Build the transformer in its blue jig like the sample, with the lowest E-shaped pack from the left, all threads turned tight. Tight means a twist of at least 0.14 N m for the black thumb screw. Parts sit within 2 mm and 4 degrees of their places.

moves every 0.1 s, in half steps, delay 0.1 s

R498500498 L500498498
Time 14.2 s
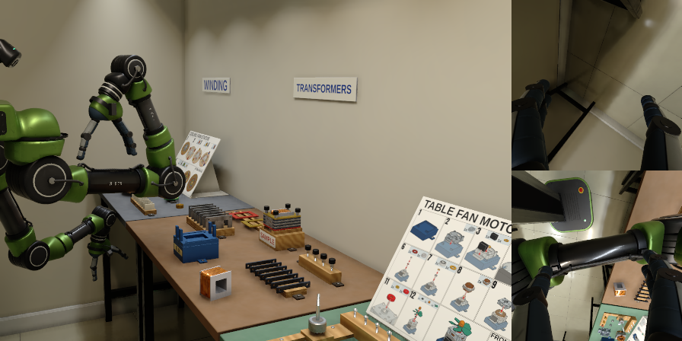C510 R404547586500600500573500568126t500425646i512574647m488574647e436572618 L356690748522588543432545442126t500575645i512426647m488426647e313646660

L495498497
L489498496502500498500
L475498491504502499500
L464496485507504497500
L457498473511512498500
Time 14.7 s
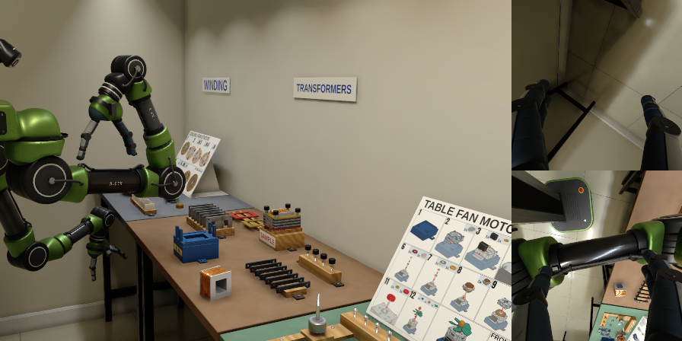C510 R404547587500600500573500568126t500425646i512574647m488574647e435573618 L354690748522587543432546442126t500575645i512426647m488426647e312647659

L455500460515524497500
L465506440516538501500
L478514418515552507500
L494522397509564514500
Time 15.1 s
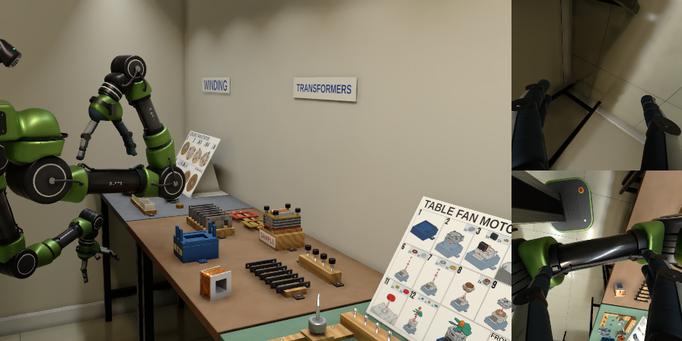C510 R404547586500600500573500568126t500425646i512574647m488574647e435573618 L347690742528584546427550454126t500575645i512426647m488426647e305650648

L506528381502570521500
L512530372496574528500
L511528367494576531500
L502524368491578535500
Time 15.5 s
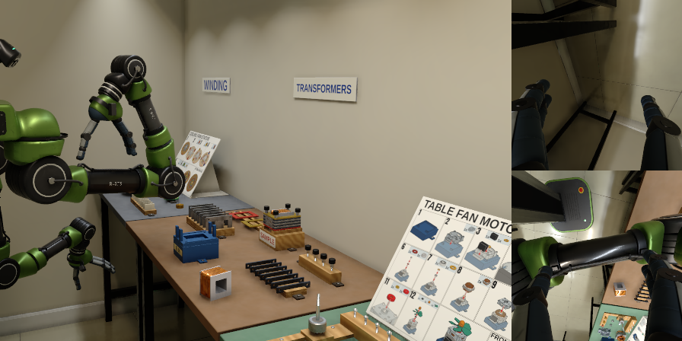C510 R404547586500600500573500568126t500425646i512574647m488574647e435573618 L348695723536586536411543487126t500575645i512426647m488426647e298652633

L492520370490580539500
L479512373490580541500
L467506379489580543500
L455496389487576542500
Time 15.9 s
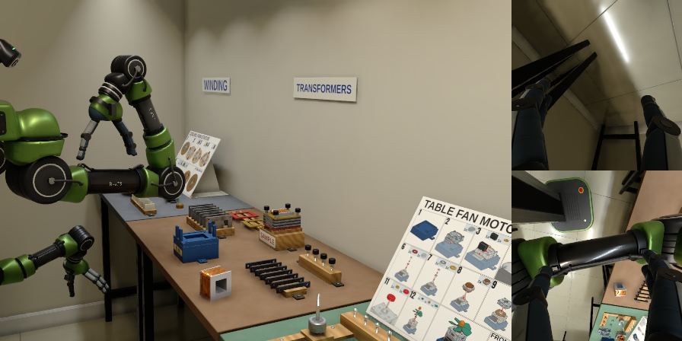C510 R404547586500600500573500568126t500425646i512574647m488574647e435573618 L346699698526595515408520533126t500575645i512426647m488426647e287651622

L447490399487572542500
L447486420490560537500
L455488440492546529500
L471490463494528519500
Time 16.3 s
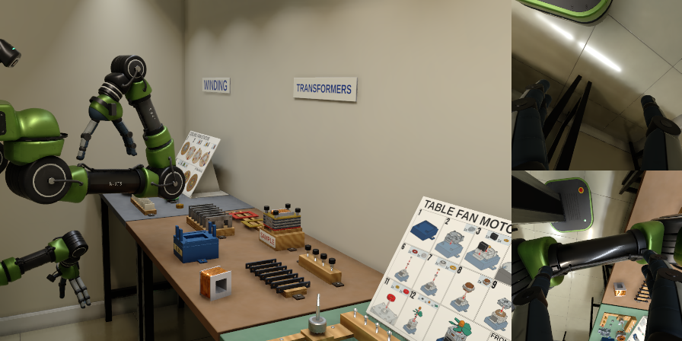C510 R404547586500600500573500568126t500425646i512574647m488574647e435573618 L339698683508600503423505564126t500575645i512426647m488426647e280650618

L484494480496514509500
hold
hold
L500500500
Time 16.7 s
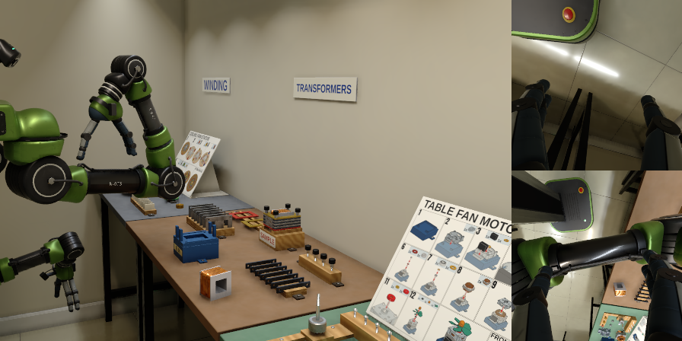C510 R404547586500600500573500568126t500425646i512574647m488574647e435573618 L335697679500600500431500573126t500575645i512426647m488426647e276649617

hold
R498498498
R498494498 L500496500
R498488498e500490500 L498488500e500490500
R498482498e500484500 L498480500e500480500
R498474498e500476500 L498472500e500470500
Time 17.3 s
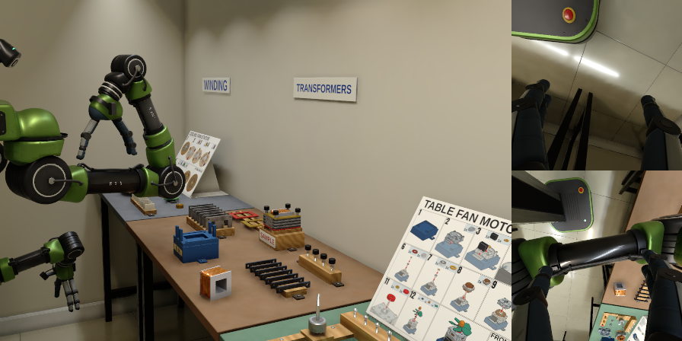C510 R404547586500600500573500568126t500425646i512574647m488574647e436572618 L335696679500600500431501573126t500575645i512426647m488426647e276649617

R498466498e500468500 L500466498e500464502
R498456500e500458500 L500456498e500456502
R498448500e500450500 L500448498e502450502
R498442500e500444500 L500440500e502446500
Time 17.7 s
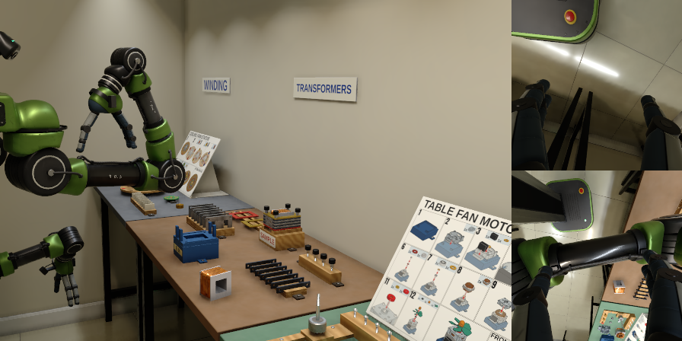C510 R404541586500600500573500568126t500425646i512574647m488574647e436567618 L335691679500600500431501573126t500575645i512426647m488426647e276643617

R498434498e502436500 L498434500e502446502
R498434498e502434500 L498434500e502446502
R498438498e502440500 L498440500e502446502
R498442498e500444500 L500442498e502446502
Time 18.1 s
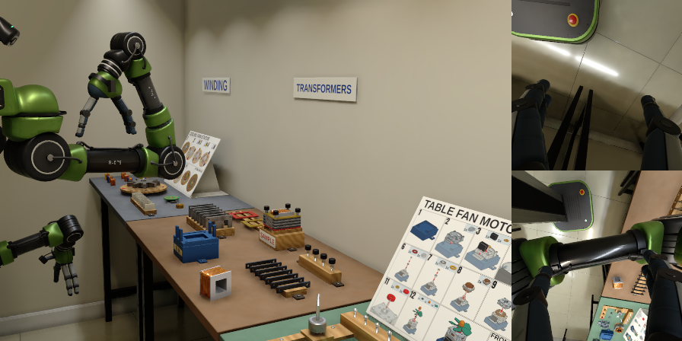C510 R404530586500600500573500568126t500425646i512574647m488574647e436554618 L335679679500600500431501573126t500575645i512426647m488426647e276632617

R498444498e500446500 L500444498e502446502
R498444498e500446500 L500444498e502446502
R498448498e500450500 L498448500e500446500
R498446498e500448500 L498446500e500446500
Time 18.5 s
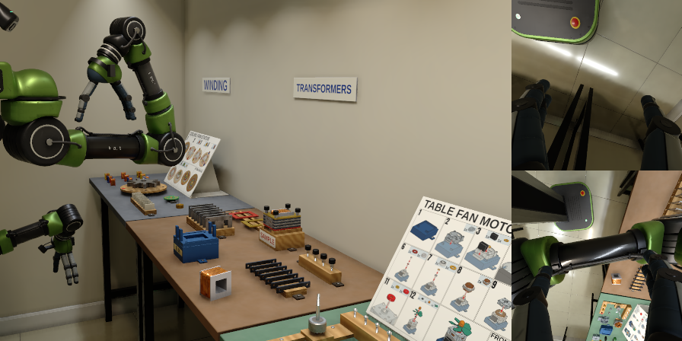C510 R404521586500600500573500568126t500425646i512574647m488574647e436547618 L335671679500600500431500573126t500575645i512426647m488426647e276625617

R498444500e500446500 L498444500e500446500
R498444500e500446500 L498444500e500446500
R498448500e500450500 L498446500e500446500
R498446498e500448500 L500446498e502446502
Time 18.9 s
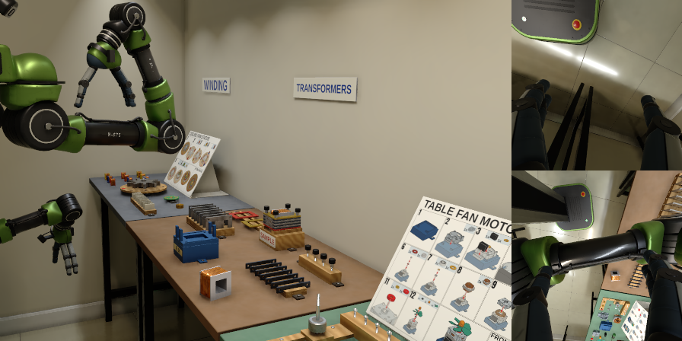C510 R404512586500600500573500568126t500425646i512574647m488574647e436538619 L335662679500600500431501573126t500575645i512426647m488426647e276616617

R498446498e500448498 L500446498e502446502
R498446498e500448498 L500446498e502446502
R498444498e500446500 L498444500e502446500
R498444498e500446500 L498444500e500446500
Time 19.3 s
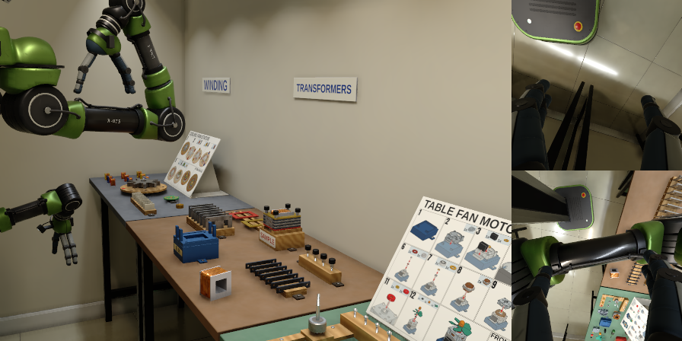C510 R404503586500600500573500568126t500425646i512574647m488574647e436529619 L335653679500600500431501573126t500575645i512426647m488426647e276607617

R498444498e500446500 L498444500e500446500
R498446498e500448500 L498446498e500446500
R498444498e500446500 L500444498e502446502
R498446498e500448500 L500446498e502446502
